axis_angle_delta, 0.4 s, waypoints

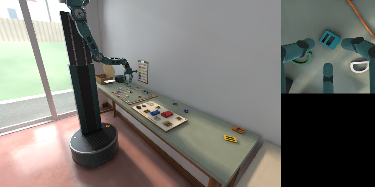R 70 441 64, 0 0 -100, 27 -96 0, 50, tips 0 -33 153, 29 17 153, -29 17 153. Base. Camera 1296 -268 463, -76 54 -36, 58 81 0

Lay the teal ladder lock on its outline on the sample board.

position: 0.1 -0.1 -5.0; rotation: 0.06 -0.25 -0.97 1.8; gripper: 5.0; thumb: 0.0 0.1 0.0; index: 0.0 0.0 0.0; middle: 0.0 0.0 0.0
